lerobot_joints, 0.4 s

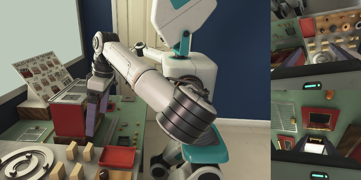R joints 104 42 -122 92 -92 57 51, 565 -255 17, 26 0 -97, 1 100 0, 68. L joints 149 71 -116 121 -68 99 -132, 364 320 269, 20 0 -98, 0 100 0, 128. Torso joints 268. Base. Camera 173 818 592, 11 -92 -38, -99 -12 -1
{"right_j1.pos": 103.7, "right_j2.pos": 42.2, "right_j3.pos": -121.9, "right_j4.pos": 91.8, "right_j5.pos": -92.4, "right_j6.pos": 57.5, "right_j7.pos": 51.1, "right_grip.pos": 53, "left_j1.pos": 148.9, "left_j2.pos": 71.1, "left_j3.pos": -116.3, "left_j4.pos": 121.0, "left_j5.pos": -67.6, "left_j6.pos": 98.9, "left_j7.pos": -131.8, "left_grip.pos": 100, "t1.pos": 267.6, "forward.pos": 0.0, "left.pos": 0.0, "turn_left.pos": 0.0}

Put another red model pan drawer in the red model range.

{"right_j1.pos": 103.6, "right_j2.pos": 42.2, "right_j3.pos": -121.8, "right_j4.pos": 91.8, "right_j5.pos": -92.4, "right_j6.pos": 57.4, "right_j7.pos": 51.1, "right_grip.pos": 22, "left_j1.pos": 148.9, "left_j2.pos": 71.1, "left_j3.pos": -116.3, "left_j4.pos": 121.0, "left_j5.pos": -67.6, "left_j6.pos": 98.9, "left_j7.pos": -131.8, "left_grip.pos": 100, "t1.pos": 267.6, "forward.pos": 0.0, "left.pos": 0.1, "turn_left.pos": 0.0}
